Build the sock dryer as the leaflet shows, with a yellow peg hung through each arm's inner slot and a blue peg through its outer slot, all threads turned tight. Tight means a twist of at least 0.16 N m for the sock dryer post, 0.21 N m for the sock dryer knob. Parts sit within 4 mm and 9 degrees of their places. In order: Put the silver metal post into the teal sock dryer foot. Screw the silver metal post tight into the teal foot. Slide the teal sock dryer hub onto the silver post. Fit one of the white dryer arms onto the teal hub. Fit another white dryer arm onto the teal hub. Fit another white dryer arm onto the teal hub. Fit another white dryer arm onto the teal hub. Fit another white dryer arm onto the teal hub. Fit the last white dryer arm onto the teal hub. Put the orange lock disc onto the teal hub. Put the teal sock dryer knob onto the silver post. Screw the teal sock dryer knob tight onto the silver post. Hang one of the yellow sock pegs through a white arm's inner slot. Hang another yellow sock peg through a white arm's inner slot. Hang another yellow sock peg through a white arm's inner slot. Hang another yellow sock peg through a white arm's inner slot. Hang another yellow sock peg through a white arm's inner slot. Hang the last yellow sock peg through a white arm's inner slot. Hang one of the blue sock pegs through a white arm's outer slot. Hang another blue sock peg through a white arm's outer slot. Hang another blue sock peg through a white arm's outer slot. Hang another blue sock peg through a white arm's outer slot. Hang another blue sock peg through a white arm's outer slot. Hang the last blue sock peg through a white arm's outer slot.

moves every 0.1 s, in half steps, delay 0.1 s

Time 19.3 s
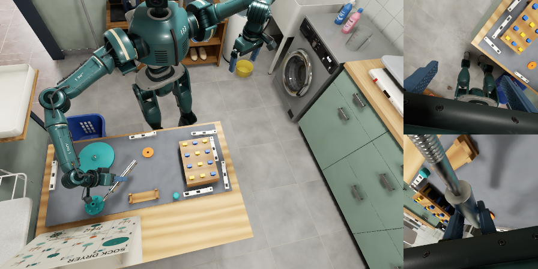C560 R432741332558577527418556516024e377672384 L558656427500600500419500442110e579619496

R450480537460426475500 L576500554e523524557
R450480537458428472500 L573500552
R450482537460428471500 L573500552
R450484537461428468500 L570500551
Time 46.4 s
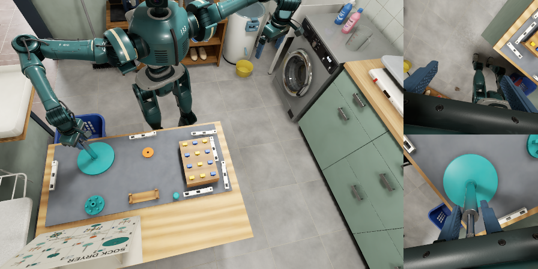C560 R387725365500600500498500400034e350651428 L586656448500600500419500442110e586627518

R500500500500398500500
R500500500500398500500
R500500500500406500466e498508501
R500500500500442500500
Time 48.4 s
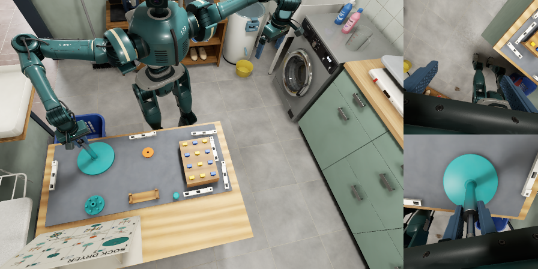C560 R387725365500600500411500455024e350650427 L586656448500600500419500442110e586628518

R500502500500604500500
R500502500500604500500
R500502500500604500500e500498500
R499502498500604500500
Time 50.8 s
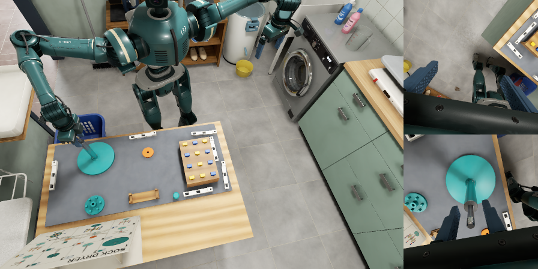C560 R387715365500600500493500600040e351647429 L586656448500600500419500442110e586628518

R506434467499506498540
R510464451498508494540
R514492434494512491540
R517518424492514490540
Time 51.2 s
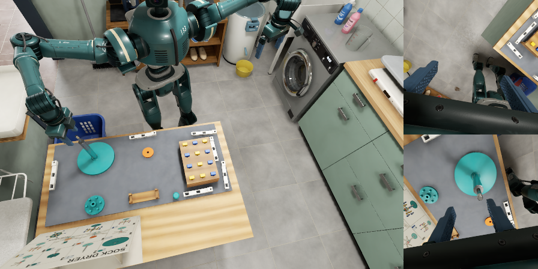C560 R388700358502600499497501600059e351648425 L586656448500600500419500442110e586628518

R518540422494514490537
R517560420494516491500
R517578420496516495500
R517592420500514500500
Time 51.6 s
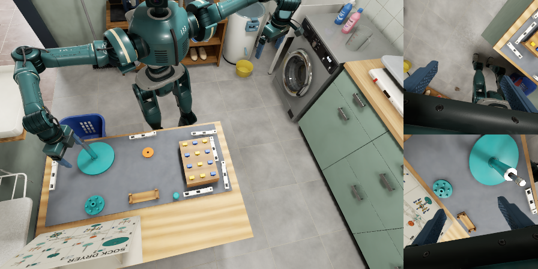C560 R392708341509599494509505599095e355653412 L586656448500600500419500442110e586628518

R515600420503514503500
R513604421504516505500
R514604423506516509500
R514600428508514510500
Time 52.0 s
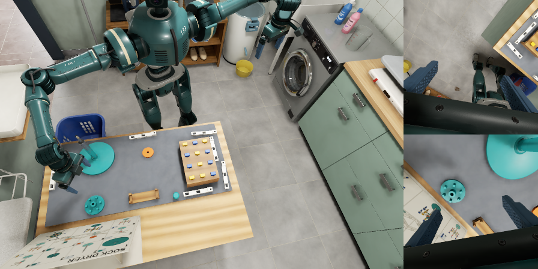C560 R396729323507600495520503598105e364664396 L586656448500600500419500442110e586628518

R512592433506512510500
R509578447503510507500
R507560463500508504500
R503538480499504503500
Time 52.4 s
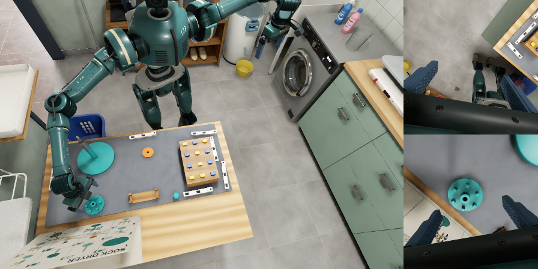C560 R399749309501600501529499596105e382679381 L586656448500600500419500442110e586628518

R501516491
hold
hold
hold
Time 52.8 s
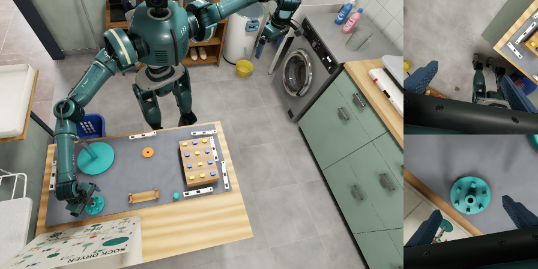C560 R399754307500600500531500595105e387682379 L586656448500600500419500442110e586628518

R498516501
R498532501
R498542501500502500500
R497544499
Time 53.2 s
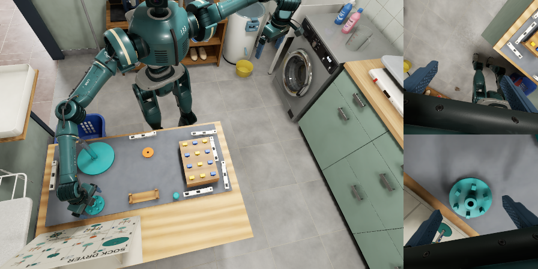C560 R399759307500600500531500595105e388683379 L586656448500600500419500442110e586628518

R500538500
R498528501
R500516500
R500508500
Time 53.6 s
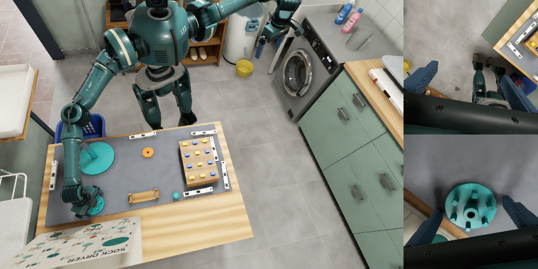C560 R398766307500600500532500595105e391687378 L586656448500600500419500442110e586628518

hold
hold
hold
R500500500500500500460
R500500500500500500460
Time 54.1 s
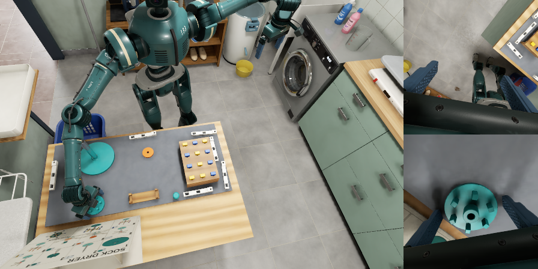C560 R398767307500600500532500595105e392688378 L586656448500600500419500442110e586628518

R500500500500500500460
R500500500500500500460
R500500500500500500460
R500500500500500500490
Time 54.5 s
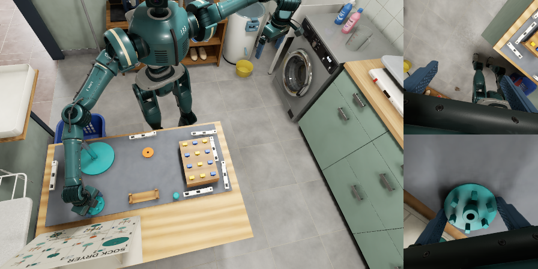C560 R398767307500600500532500595084e392688378 L586656448500600500419500442110e586628518

R500500500500500500490
R500500500500500500490
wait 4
R499480503
R499458509
R500436526500498500500e440452522
R499422546502496504500
